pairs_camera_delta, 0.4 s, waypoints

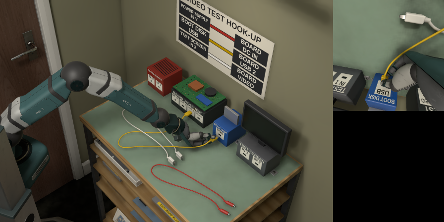R 174 105 1817, 100 0 7, -5 60 80, 0, tips 15 38 124, 16 57 125, 7 45 63. Base. Camera 1382, 0 -72 -70

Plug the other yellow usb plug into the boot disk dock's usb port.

position x=+6 y=-1 z=+4 rotation rx=-0.1 ry=+0.7 rz=-1.8 thumb thumb_x=+1 thumb_y=+13 thumb_z=-5 index index_x=+2 index_y=-13 index_z=-5 middle middle_x=+0 middle_y=+0 middle_z=+0 | base forward=+0 left=+0 turn_left=+0.0
